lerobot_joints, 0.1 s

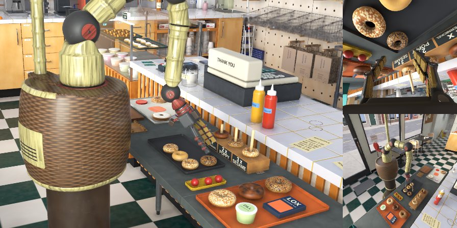R joints 8 50 32 104 39 -43 16, 532 -192 932, 38 -49 -79, 86 51 10, 80. Torso joints 504. Base. Camera -839 -1324 1674, 67 67 -33, 71 -70 4
{"j1.pos": 8.4, "j2.pos": 50.1, "j3.pos": 32.1, "j4.pos": 104.0, "j5.pos": 38.5, "j6.pos": -42.8, "j7.pos": 16.0, "grip.pos": 61, "t1.pos": 504.1, "forward.pos": 0.0, "left.pos": 0.0, "turn_left.pos": 0.0}

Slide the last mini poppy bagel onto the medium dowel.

{"j1.pos": 8.5, "j2.pos": 50.4, "j3.pos": 31.6, "j4.pos": 104.4, "j5.pos": 38.4, "j6.pos": -43.0, "j7.pos": 16.2, "grip.pos": 61, "t1.pos": 504.1, "forward.pos": 0.0, "left.pos": -0.1, "turn_left.pos": 0.0}
